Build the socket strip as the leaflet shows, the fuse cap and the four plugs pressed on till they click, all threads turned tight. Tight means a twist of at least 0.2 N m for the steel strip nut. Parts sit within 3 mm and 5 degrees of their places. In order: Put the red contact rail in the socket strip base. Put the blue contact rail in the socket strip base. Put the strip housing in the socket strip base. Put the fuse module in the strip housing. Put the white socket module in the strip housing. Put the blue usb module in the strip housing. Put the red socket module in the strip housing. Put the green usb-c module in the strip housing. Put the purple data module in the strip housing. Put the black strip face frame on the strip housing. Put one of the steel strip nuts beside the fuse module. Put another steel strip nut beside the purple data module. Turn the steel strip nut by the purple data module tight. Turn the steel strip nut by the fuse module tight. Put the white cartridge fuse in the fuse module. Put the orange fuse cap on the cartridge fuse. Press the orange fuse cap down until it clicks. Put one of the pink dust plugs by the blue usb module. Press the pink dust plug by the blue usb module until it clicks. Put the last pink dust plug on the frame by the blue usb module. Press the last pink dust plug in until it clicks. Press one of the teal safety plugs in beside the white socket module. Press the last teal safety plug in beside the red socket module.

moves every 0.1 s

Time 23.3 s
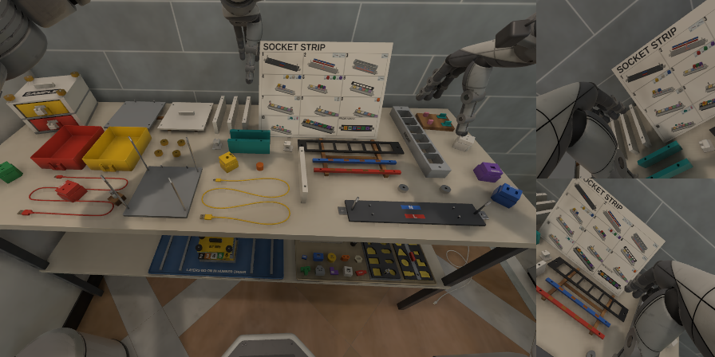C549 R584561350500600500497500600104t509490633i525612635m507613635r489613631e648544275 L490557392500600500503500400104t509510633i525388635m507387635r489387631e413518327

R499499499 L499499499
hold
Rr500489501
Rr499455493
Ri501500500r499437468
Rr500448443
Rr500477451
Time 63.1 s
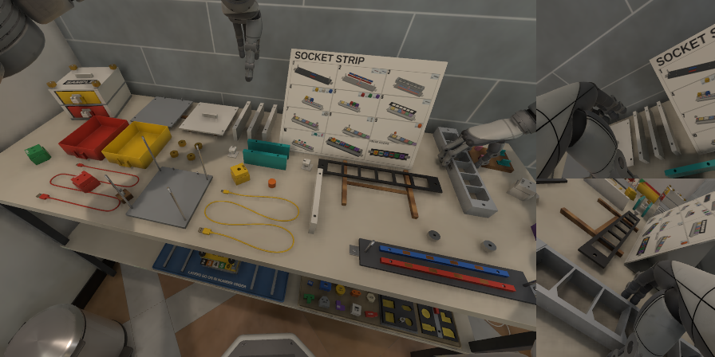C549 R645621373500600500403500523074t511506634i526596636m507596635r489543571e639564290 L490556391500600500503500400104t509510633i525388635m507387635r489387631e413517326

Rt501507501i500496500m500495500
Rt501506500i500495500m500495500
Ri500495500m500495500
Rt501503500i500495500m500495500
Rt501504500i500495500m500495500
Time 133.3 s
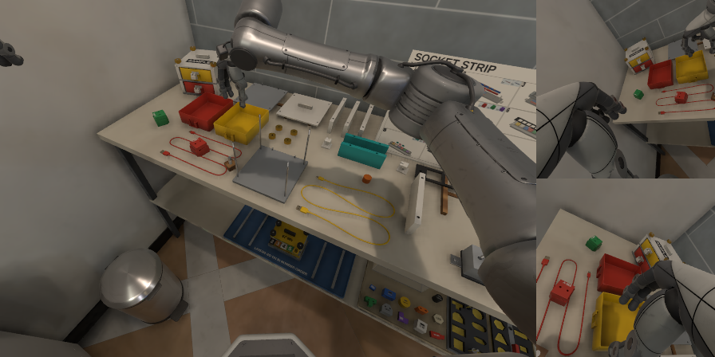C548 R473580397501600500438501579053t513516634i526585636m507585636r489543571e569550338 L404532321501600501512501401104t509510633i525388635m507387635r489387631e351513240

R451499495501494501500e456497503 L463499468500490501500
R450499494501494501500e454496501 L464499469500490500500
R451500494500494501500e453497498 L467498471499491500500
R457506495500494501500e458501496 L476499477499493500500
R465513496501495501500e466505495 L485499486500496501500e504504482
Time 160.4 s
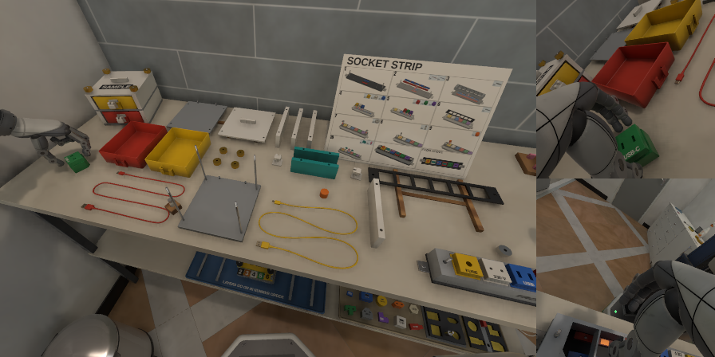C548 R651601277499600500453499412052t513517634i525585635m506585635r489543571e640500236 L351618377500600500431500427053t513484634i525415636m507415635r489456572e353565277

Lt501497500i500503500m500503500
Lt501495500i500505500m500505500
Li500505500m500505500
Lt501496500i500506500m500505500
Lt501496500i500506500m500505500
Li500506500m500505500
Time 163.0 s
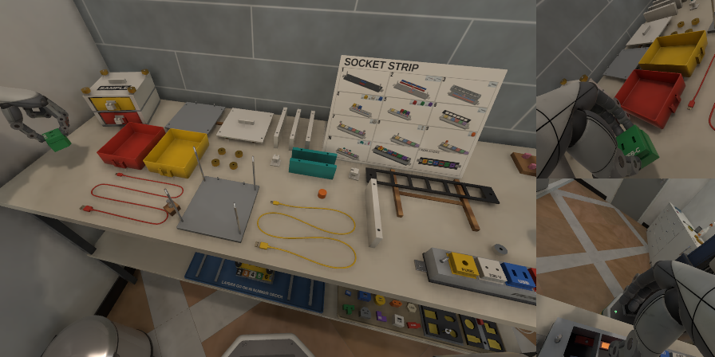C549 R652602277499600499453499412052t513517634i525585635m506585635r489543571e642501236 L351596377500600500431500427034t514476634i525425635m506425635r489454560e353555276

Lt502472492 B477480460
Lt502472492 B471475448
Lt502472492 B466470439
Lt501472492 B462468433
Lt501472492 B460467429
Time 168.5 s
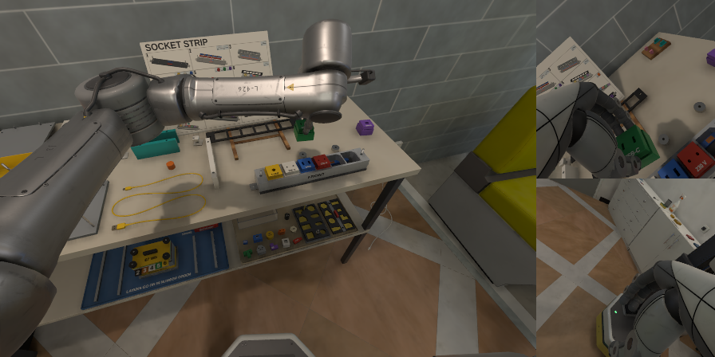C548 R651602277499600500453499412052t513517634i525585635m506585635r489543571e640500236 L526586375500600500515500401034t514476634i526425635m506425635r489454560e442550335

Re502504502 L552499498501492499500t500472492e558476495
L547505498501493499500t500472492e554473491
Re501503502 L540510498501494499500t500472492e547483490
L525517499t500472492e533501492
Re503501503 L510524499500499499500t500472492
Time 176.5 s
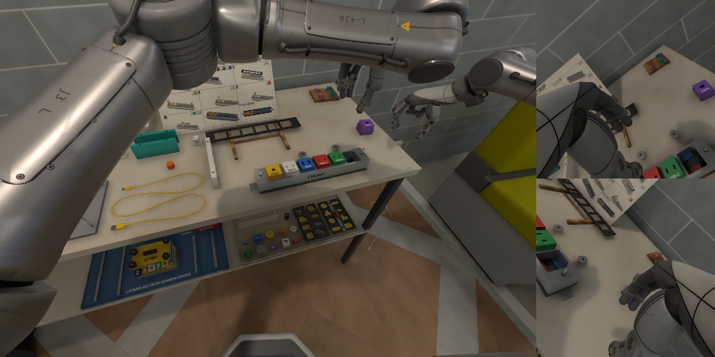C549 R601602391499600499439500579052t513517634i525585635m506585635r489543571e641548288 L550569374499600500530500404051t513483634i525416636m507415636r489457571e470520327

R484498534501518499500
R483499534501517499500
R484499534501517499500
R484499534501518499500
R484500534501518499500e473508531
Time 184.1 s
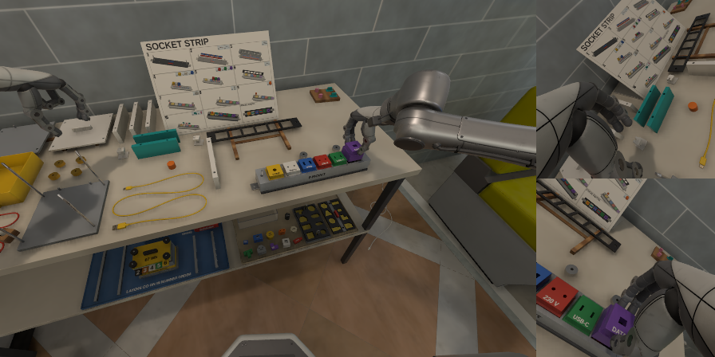C548 R562606378501600500472500596034t514524634i526574635m507575635r488547560e638555296 L382578364500600500469500405051t513483634i525416636m507415636r489457571e349522255

Rt503528492
Rt503528492
Rt503528492
Rt503528492
R502500499t503528492 L502500498
Rt503528492
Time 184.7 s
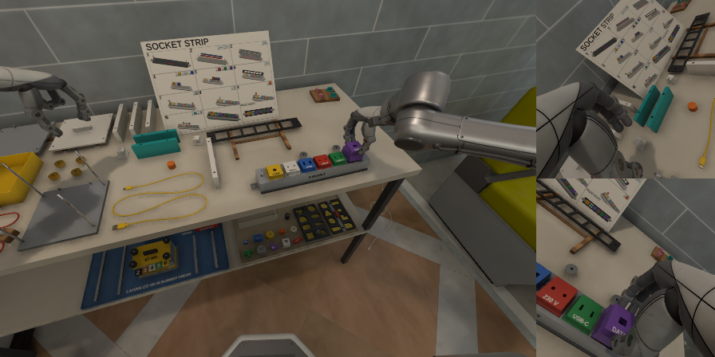C548 R562607378501600500472500596034t514524634i526574635m507575635r488547560e638555295 L383578364500600500470500405051t513483634i525416636m507415636r489457571e349522255

Rt503528492
Rt503528492 L501499499
Rt503528492
Rt503528492
R500499498503501498500t503528492
R499498497506501496500t503528492
R499498497507501496500t503528492
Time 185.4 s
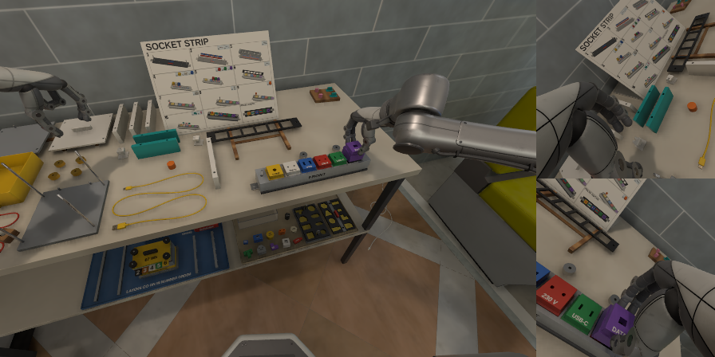C548 R562606377504600504473497596034t514524634i526574635m507575635r488547560e638556295 L383578364500600500470500405051t513483634i525416636m507415636r489457571e349522255

R499498497507501496500t503528492
R499500498t503528492
R500503499t503528492
R501504499t503528492
R501503498t503528492
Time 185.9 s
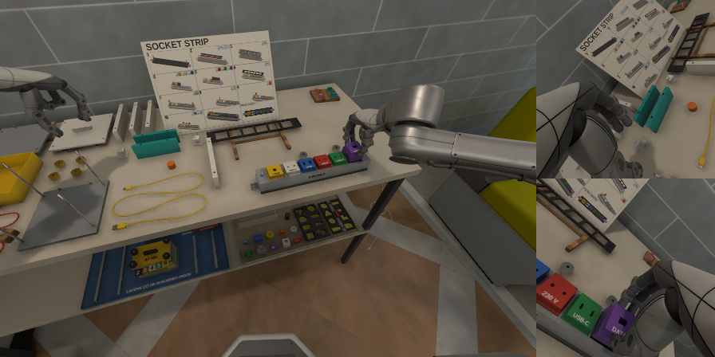C548 R562607377507599510473492596034t514524634i526574635m507575635r488547560e638558295 L383578364500600500470500405051t513483634i525416636m507415636r489457571e349522255

R500501497t503528492
R499500496t503528492
Rt503529492
R500500498t503528492
R500502499498500501500t503528492
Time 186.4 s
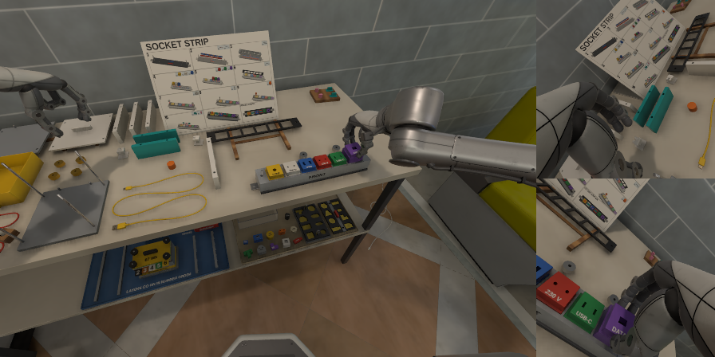C548 R562608377507599510473492596034t514524634i526575635m507575635r488547560e638559295 L383578364500600500470500405051t513483634i525416636m507415636r489457571e349522255

R501503500496500502500t503528491
R502505501495500503500t503528491
R502505502495500503500t503528492
R502505502495500503500t503528492i498486496
R502505502496500503500t503528492
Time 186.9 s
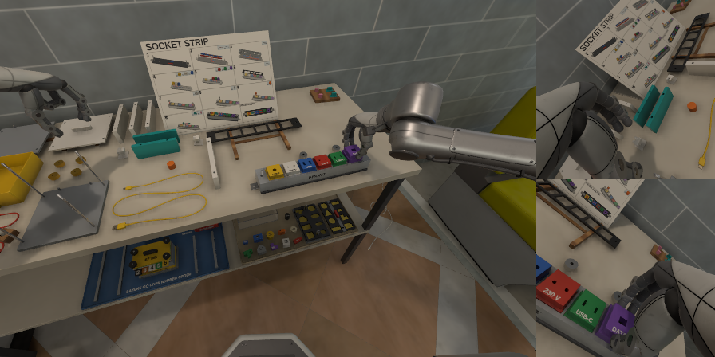C548 R562611378503600502473499596034t514525634i526575635m507575635r488547560e638558296 L383578364500600500470500405051t513483634i525416636m507415636r489457571e349522255

R501505501t503528492
R501505500t503528492
R501505499t503528491
R500505499t503528491
R500503499t503528491
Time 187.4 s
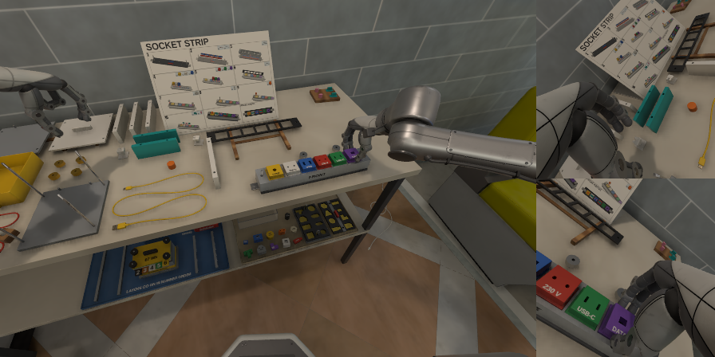C548 R563614378501600500473500596034t514525634i526575635m507575635r488547560e637560296 L383578364500600500470500405051t513483634i525416636m507415636r489457571e349522255

Rt503528492
Rt503528492
Rt503528492
Rt502521495i499490498m500489497
Rt501507499i500496499m500496499
Rt500499500i500501500m500501500
hold
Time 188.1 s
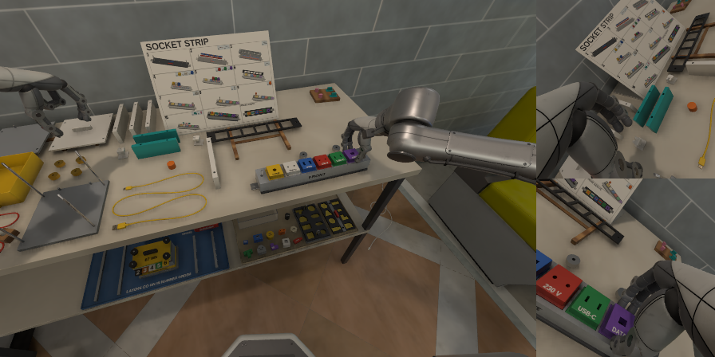C548 R563614378501600500473500596036t514523634i526575635m507575636r488547560e637560296 L383578364500600500470500405051t513483634i525416636m507415636r489457571e349522255

Ri500501500m500501500
Rt500500499i500501500m500501500
Rt500498500i500503500m500503500
Rt499494500i500506500m500507500r500498503
Rt499492500i500509500m500509499r500499505
Rt499491500i500511500m500510500r500499506
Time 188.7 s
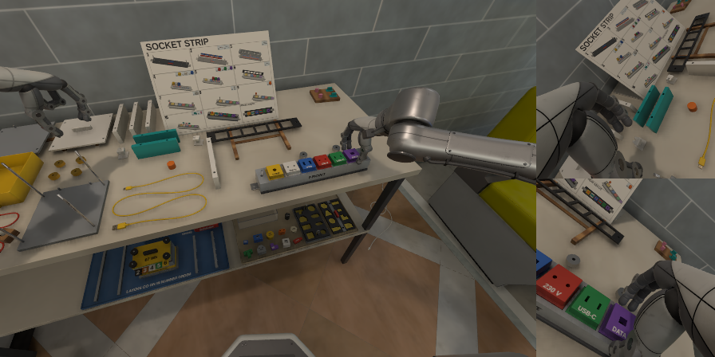C548 R563614378501600500473500596053t513516634i526585635m507585635r488546564e637560296 L383578364500600500470500405051t513483634i525416636m507415636r489457571e349522255

Rt498491500i500511500m500510500r501499506
Rt499493500i500508500m500508500r501499505
Rr500498504
hold
hold
Rr500500501
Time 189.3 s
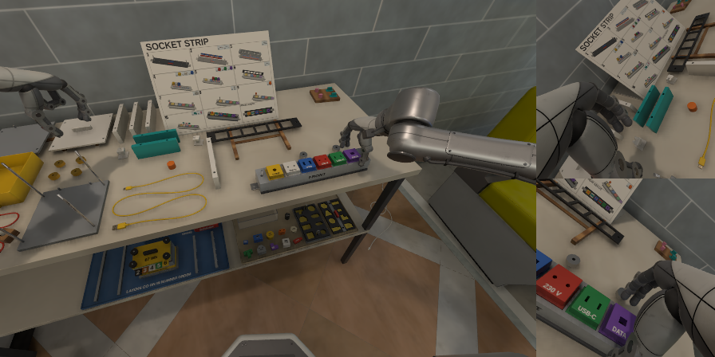C548 R563614378501600500473500596071t512508634i526594635m507595635r489543571e637560296 L383578364500600500470500405051t513483634i525416636m507415636r489457571e349522255

R500497499
R500488499
R499479500
R493472503
R485471508e488488518
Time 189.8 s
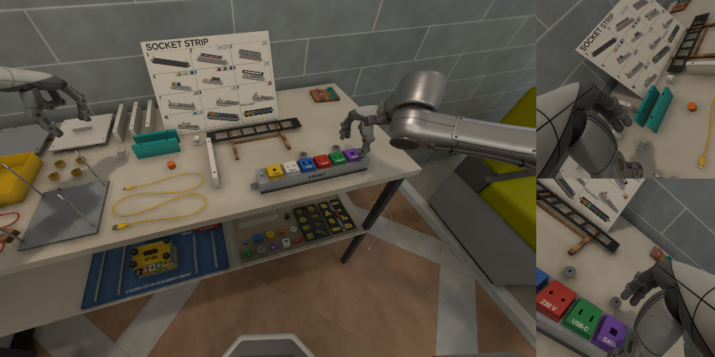C548 R560605379501600500473500596071t512507634i526594635m507595635r489543571e637556297 L383578364500600500470500405051t513483634i525416636m507415636r489457571e349522255

R471481516e479496528
R460493523
R456498526
R456499525500500500500
R456499524
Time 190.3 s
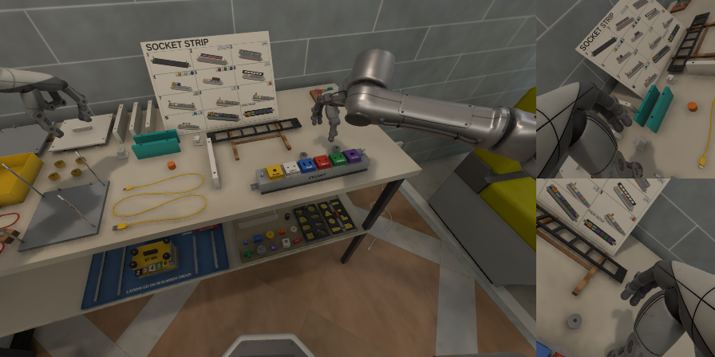C549 R538602392501600499473501596071t512507634i526594635m507595635r489543571e620558315 L383579364500600500470500405051t513483634i525416636m507415636r489457571e350522255

R456498524501500501500
R456498524
R456499524e455501526
R456500525e453498524
R456499525
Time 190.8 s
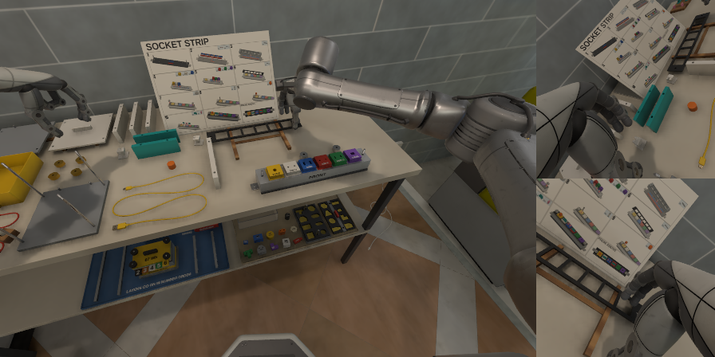C549 R513602406501600499473501596071t512507634i526594635m507595635r489543571e596559330 L383578364500600500470500405051t513483634i525416636m507415636r489457571e350522255

R457499525501499501500
R457500524
R457500524
R460502523
R472512516
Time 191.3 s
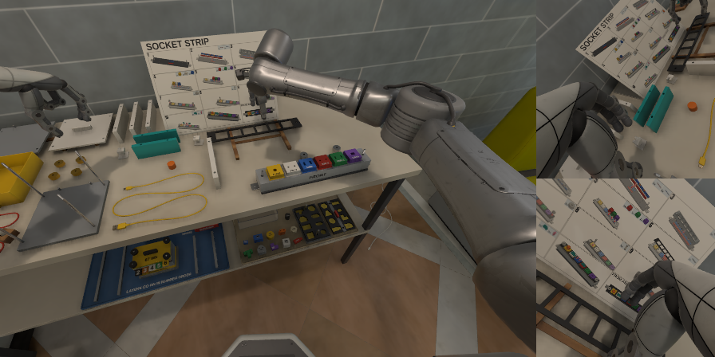C549 R490603419500600498472502596071t512507634i526594635m507595635r489543571e568558337 L383578364500600500470500405051t513483634i525416636m507415636r489457571e350522255

R486521508
R497523503502500501500
R502520500
R502511499
hold
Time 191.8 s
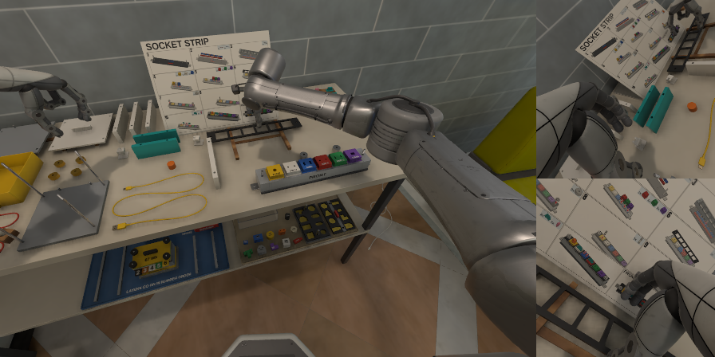C549 R488612421500600500472500596071t512507634i526594635m507595635r489543571e562564337 L383578364500600500470500405051t513483634i525416636m507415636r489457571e350522255

hold
R501499499
R502500499
R502507498e497502500
R501514498e496506499
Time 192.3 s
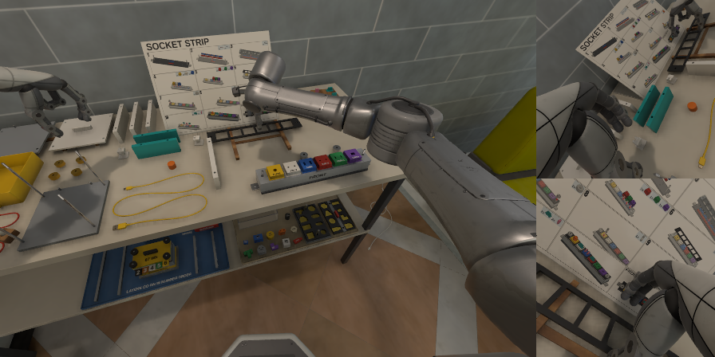C549 R488615421500600500472500596071t512507634i526594635m507595635r489543571e563565337 L383578364500600500470500405051t513483634i525416636m507415636r489457571e350522255

R501517498e495509499
R501518498
R501516499
R501513499 L501498499
R501507498
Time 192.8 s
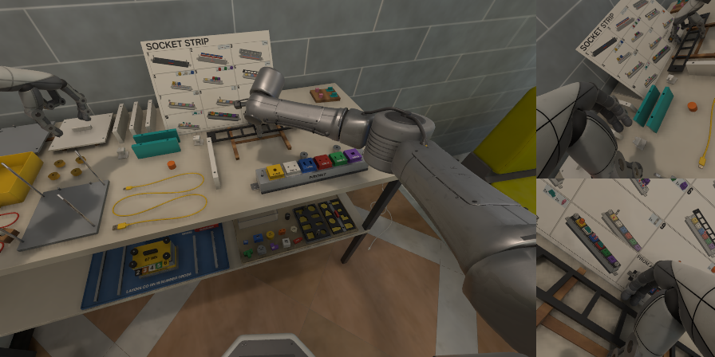C549 R488624421500600500472500596071t512507634i526594635m507595635r489543571e562570336 L383578364500600500470500405051t513483634i525416636m507415636r489457571e350522255

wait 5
R502499499
hold
hold
hold
Rt501505500i500496500m500496500
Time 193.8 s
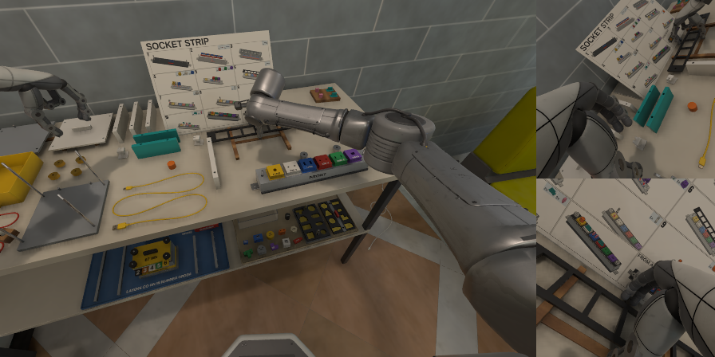C549 R488624421500600500472500596071t512507634i526594635m507595635r489543571e562570336 L383578364500600500470500405051t513483634i525416636m507415636r489457571e350522255

Rt501506500i500495500m500495500
Rt501506500i500495500m500495500
Rt501505500i500495500m500495500
Rt501504500i500495500m500495500
Rt501504500i500495500m500495500
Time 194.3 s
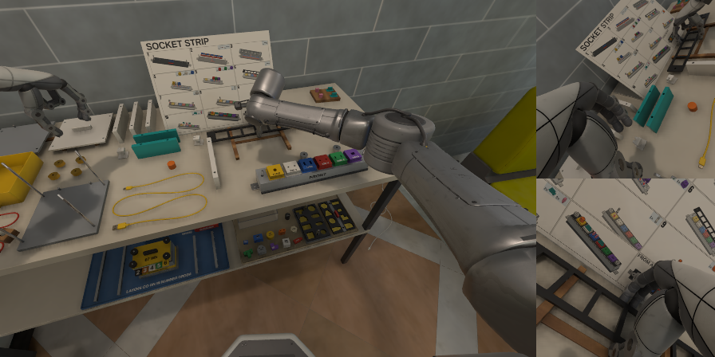C549 R488624421500600500472500596056t513515634i526587635m507587635r489543571e562570336 L383578364500600500470500405051t513483634i525416636m507415636r489457571e350522255

Rt500499500i499500500m499500500
Rt500508500i499497500m500497500r500500499
Rt501517498i499493499m500493498r500500497
Rt502523497i499489499m500490498
R501493499t501521497r500500497
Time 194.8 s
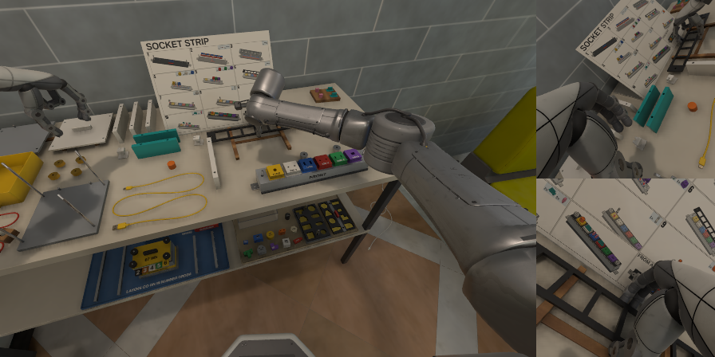C549 R488624421500600500472500596053t513517634i525586635m507586635r489543569e562570336 L383578364500600500470500405051t513483634i525416636m507415636r489457571e350522255

R501482499t501522496i499488498m499488497r500500497
R501472499t501522496r500500497
R501465498t501522496r500501497
R503462496t501522496m500489498r500501497
R507461492t501522496r500501497e509478503
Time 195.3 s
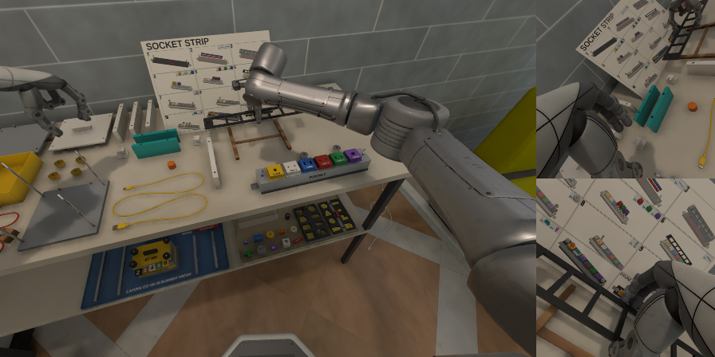C549 R488609421500600500472500596053t513516634i525585635m507585635r489544564e564563337 L383578364500600500470500405051t513483634i525416636m507415636r489457571e350522255

R515470482t501522496r500501497
R527483471t501522496
R535494462t501522496r500501498
R538497459t501522496r500501499
R537499459t500522496r500501499e547501485
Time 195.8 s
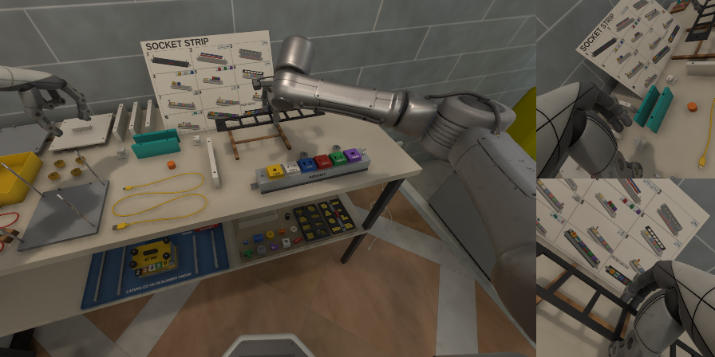C549 R504600403499600501472499596053t513516634i525585635m507585635r489546560e586560333 L383578364500600500470500405051t513483634i525416636m507415636r489457571e350522255

R536500459t500522496i500489499
R537501458t500522496
R537501458t500522496
R538500459t500522496
R537500459t500522496
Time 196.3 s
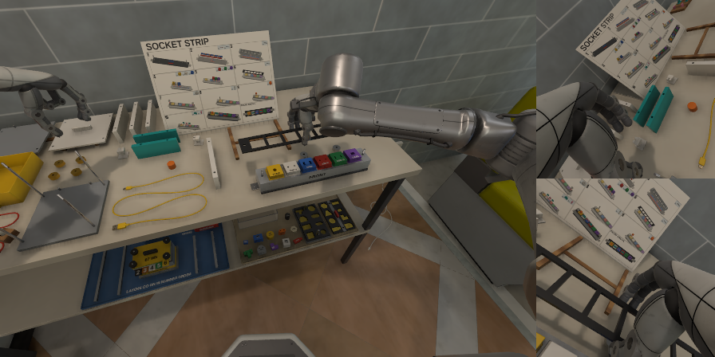C548 R524600381499600501472499596053t513517634i526585635m507585635r489546560e611561322 L383578364500600500470500405051t513483634i525416636m507415636r489457571e350522255

R534504462t500522496
R528512469t500522496e529500476
R519517479t500522496
R509520490t500522496
R502516498t500522496
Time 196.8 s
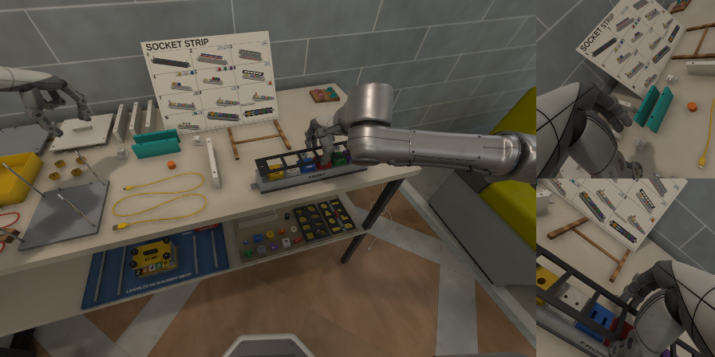C548 R534608369500600500472500596053t513517634i526585635m507585635r489546560e624563311 L383578364500600500470500405051t513483634i525416636m507415636r489457571e349522255

Rt500522496
Rt500522496
R501499498t500522496
Rt500522496
Rt500522496
Rt500522496
Rt500522496
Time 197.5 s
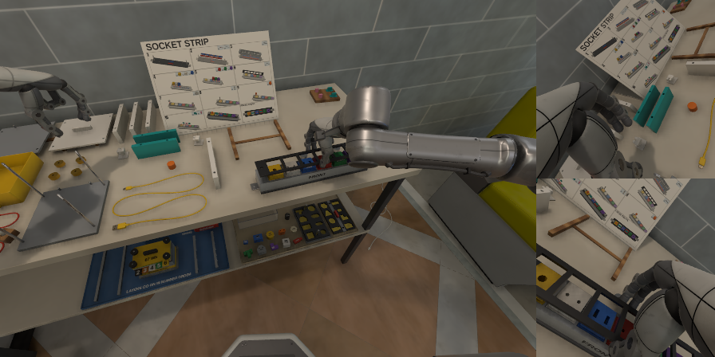C548 R534609369500600500472500596053t513517634i526585635m507585635r489546560e624564311 L383578364500600500470500405051t513483634i525416636m507415636r489457571e350522255

R501500499t500522496
Rt500522496
Rt500522496
Rt500522496
Rt500522496
R501502499500501500500t500522496
R502505499t500522496
R502506499499501500500t500522496
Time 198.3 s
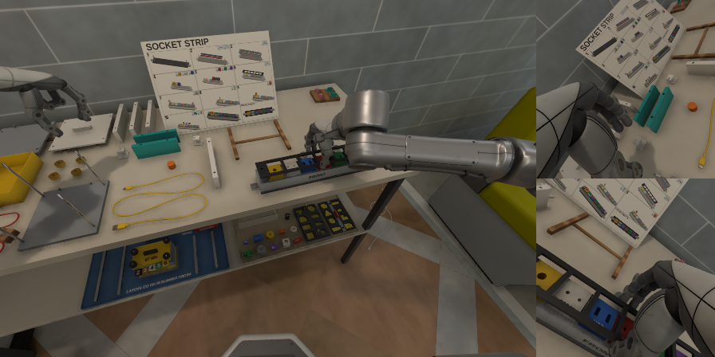C548 R534611369500600500473500596053t513517634i526585635m507585635r489546560e624565310 L383578364500600500470500405051t513483634i525416636m507415636r489457571e350522255

R501505499499500501500t500522496
R500503500t500522496
Rt500522496
R500500498t500522496
Rt500522496
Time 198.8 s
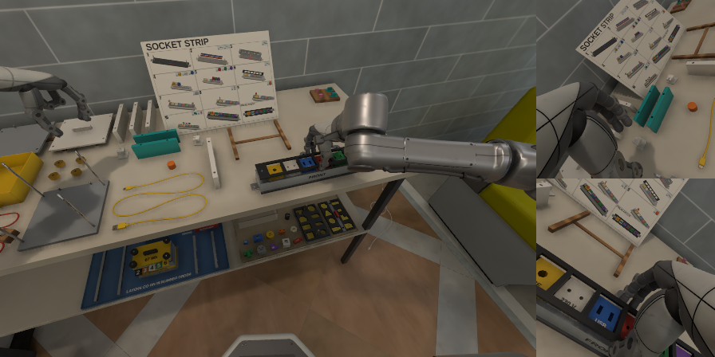C548 R534612369499600499473501596053t513517634i526585635m507585635r489546560e624566310 L383578364500600500470500405051t513483634i525416636m507415636r489457571e350522255

R502499498t500522496
R503499499t500522496
R502500500t499522496
R501500501t499522496
R499500500t499522496
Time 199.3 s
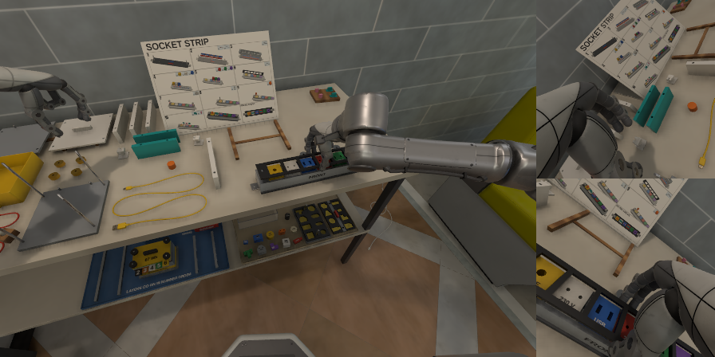C548 R534613370499600499473501596053t513517634i526585635m507585635r489546560e624566310 L383578364500600500470500405051t513483634i525416636m507415636r489457571e350522255

R499500499t499522496
R500500498501500499500t499523496
R501500497t499522496
R501500498500500500500t499522496
R502500499t499523496
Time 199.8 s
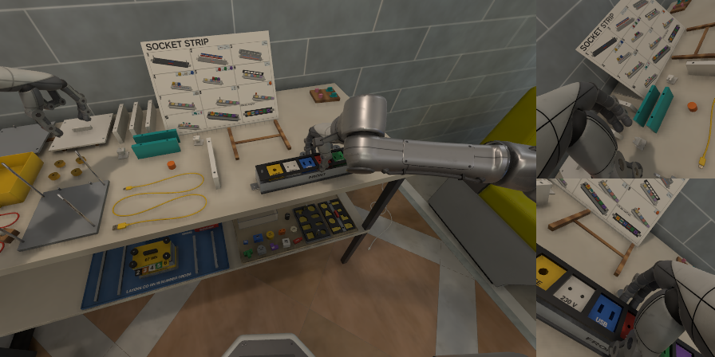C548 R534613369500600499473501596053t513517634i526585635m507585635r489546560e624567310 L383578364500600500470500405051t513483634i525416636m507415636r489457571e350522255

Rt499523496
R501500500t499522496
Rt499523496
R500501499t499523496
Rt499523496
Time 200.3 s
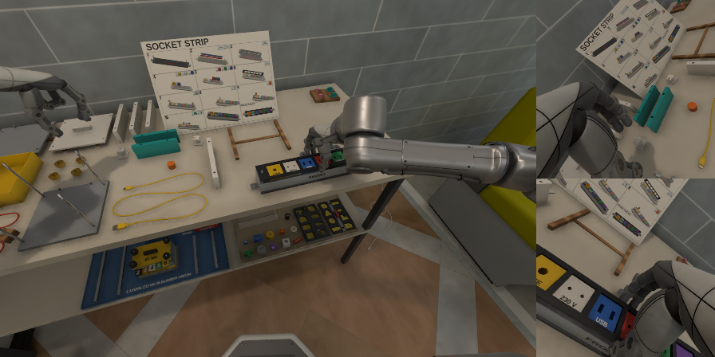C548 R534614369500600499473501596053t513517634i526585635m507585635r489546560e624567310 L383578364500600500470500405051t513483634i525416636m507415636r489457571e350522255

Rt499523496
Rt499523496
Rt499523496i498489499
R501500499t499523496
R501504499t499523496
R501507499t499523496
Rt499523496
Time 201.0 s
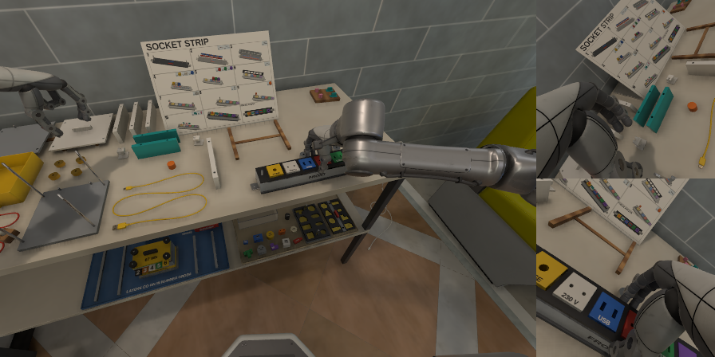C548 R534615370500600499473500596053t513516634i525585636m507585635r489546560e624568310 L383578364500600500470500405051t513483634i525416636m507415636r489457571e350522255

Rt499523496
R501502499t499523496
Rt499523496
R501501499t499523496
R501499499500500501500t499523496
R501497499499500502500t499523496
Rt499523496
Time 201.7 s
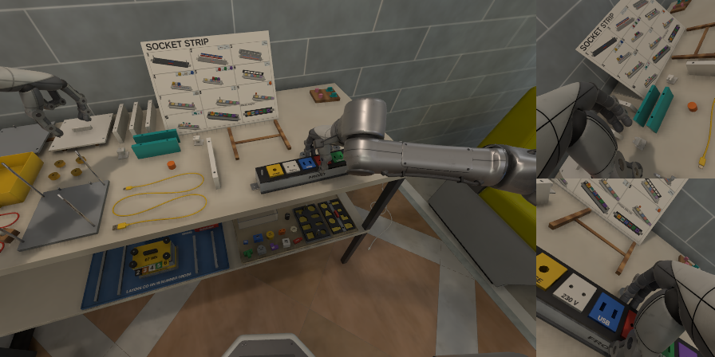C548 R534615369498600499473501596053t513516634i525585636m507585635r489546560e624568310 L383578364500600500470500405051t513483634i525416636m507415636r489457571e350522255

R500499500t498523496
R500499499t498523496
R501499498t498523496
Rt498523495i500489498
R502500499t498523495
Rt498523496
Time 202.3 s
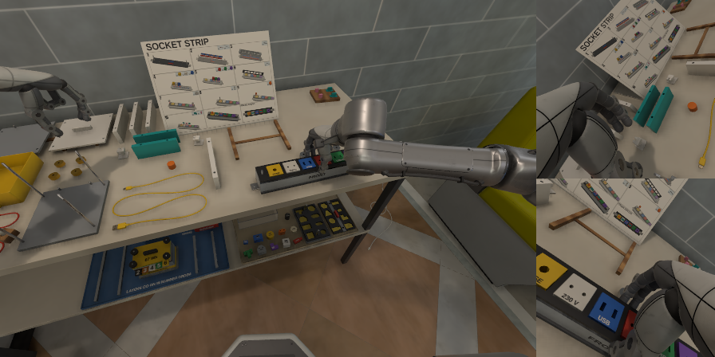C548 R534615369498600499473501596053t513516634i526585635m507585635r489546560e624568309 L383578364500600500470500405051t513483634i525416636m507415636r489457571e350522255

R501499500t498523496
R500499500t498523496
R499500499t498523496
Rt498523496
R501499498t498523496
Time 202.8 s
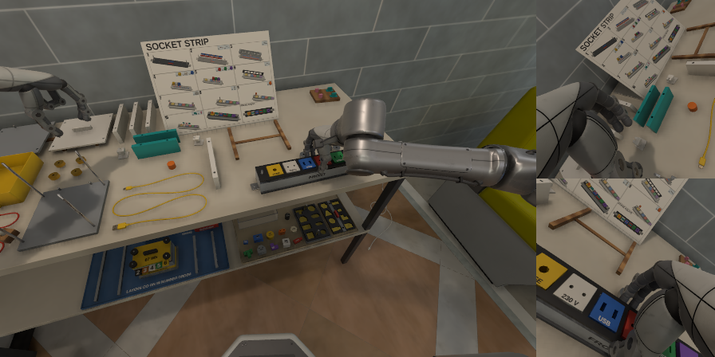C548 R534615370498600499473501596053t513516634i526585635m507585635r489546560e624569310 L383578364500600500470500405051t513483634i525416636m507415636r489457571e350522255

R501499498t498523496
R502499499t498523496
Rt498523496
R501500500t498523496
Rt498523496
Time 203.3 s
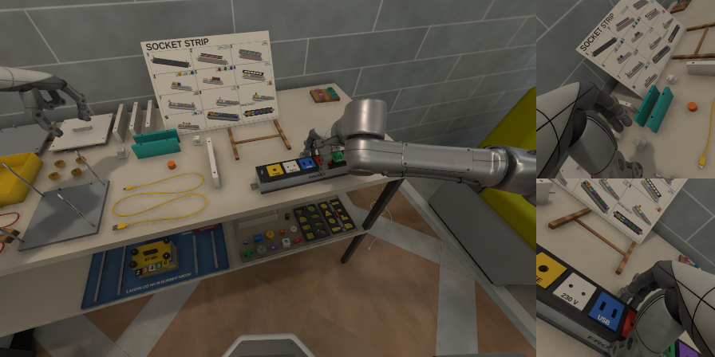C548 R534615370498600499473501596053t513516634i526585635m507585635r489546560e624569309 L383578364500600500470500405051t513483634i525416636m507415636r489457571e350522255

R500500499t498523495
R500500498t498523495m500490498
R501501498t498523496
Rt498523496
Rt498523496
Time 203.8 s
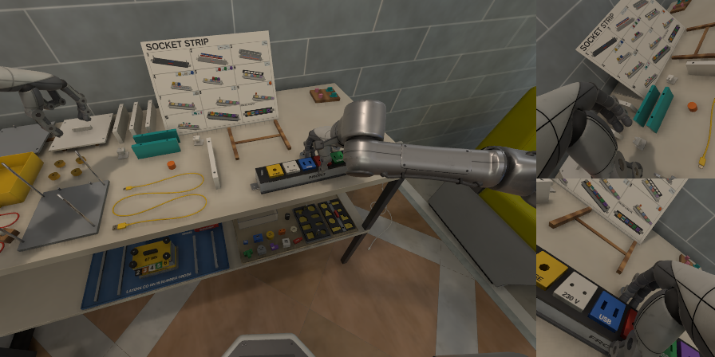C548 R534616369498600499473501596053t513517634i526585635m508585635r489546560e624569309 L383578364500600500470500405051t513483634i525416636m507415636r489457571e350522255

Rt498523496
Rt498523496
Rt498517497i499492499m500492498 L503499499t500499500i500502500m499503500
Rt499506500i500497500m500497500 L512500500t501495500i500505500m499506500
Rt500499500i500501500m500501500 L523502503500501500500i500505500
L537505505500502500500t501496500i500504500m500504500e504502521
R501498500i500501500m500501500 L548507507500502500500m500502499
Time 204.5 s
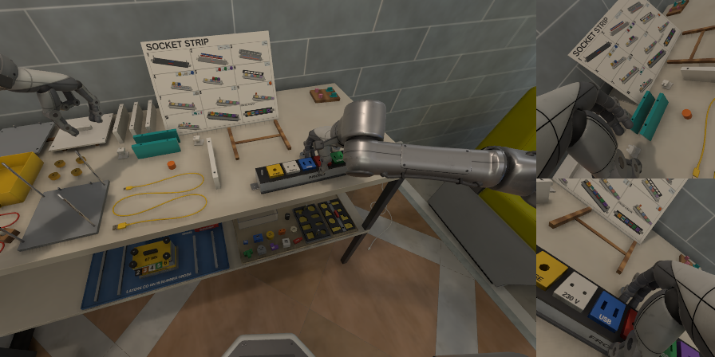C548 R534616369498600499473501596056t513514634i526587635m508587636r489546560e624569309 L392580365500600500468500405041t514478634i525421636m506421636r489457571e350523260

R501488500t500499500i500501500m500501500 L553507508500502501500t501489498i500506499m500506498r500500499
R501477499t500498500i500503500m500503500 L553508507500502500500t500499500i500501500m500501500r500500501
R505468498t499493500i500506500m500506500r500499503e505477501 L553507507501502499500t500495499i500503499m500503499r499500500
R513464499500499500500t499495500m499505500r500499506 L553507507501502500500t499504501i500498500m500497501r500500501
R528468500500498500500i499503500r500499506 L553507507500502500500
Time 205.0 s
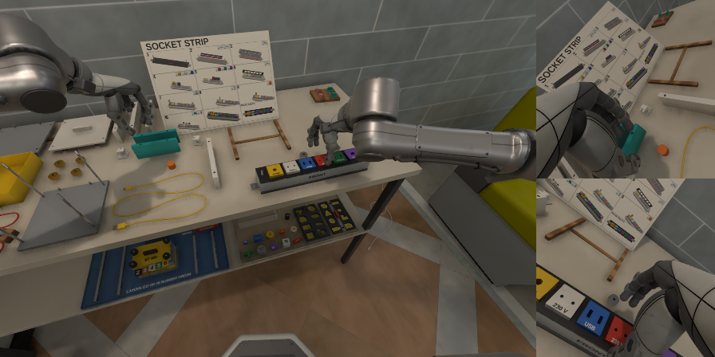C548 R536603369498600499473501596067t512509634i526592635m507592636r489545563e627560309 L421584370500600500465500406032t515473633i525425635m506425634r489457571e355528278

R543476501500498500500i499500500m499500500r500499506 L554508507500502500500
R551481501500498500500r500499505 L554507508501502500500e522511541
R552482501r500499504 L554507508501502500500e524511540
R551482501500498499500 L553507507500502499500e528512540
R551483501500498499500t500501500 L552508507500502499500e530511538
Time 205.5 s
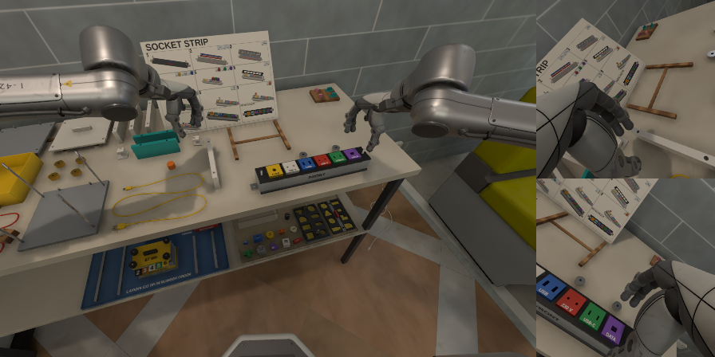C548 R562593371499600499469501595068t512509634i526592635m507593636r489544571e641546291 L450589375500600499462499408037t514476634i525423635m506422635r489457571e367534300

R550483500500498500500 L551508508501502500500
R550483500500498500500 L551508507501502500500
R550482501501498499500 L552508507500502500500
R550483501501498499500 L552507507500502500500
R549483501500498499500 L551507507501502499500e542508528
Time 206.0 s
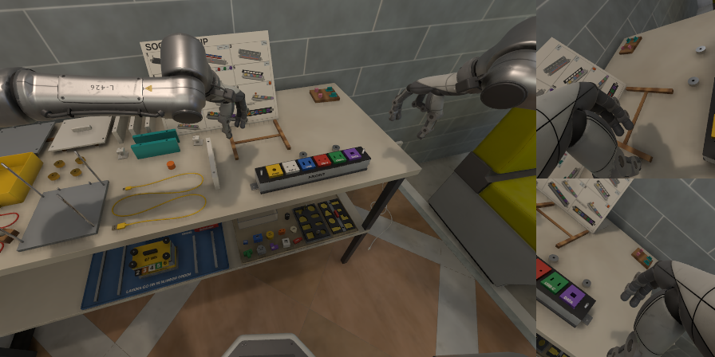C548 R590584372500600500465500594067t512509634i526592635m507593636r489544571e648534273 L479594380499600499458499409038t514476634i525423635m506422635r489457571e387540319

R546484500 L551507508501502499500
R535486500500499499500 L551507508501502500500
R523490500 L551508507501502500500
R511495500500499500500 L550508508501502499500
R502498499 L550508508501502499500e547508515
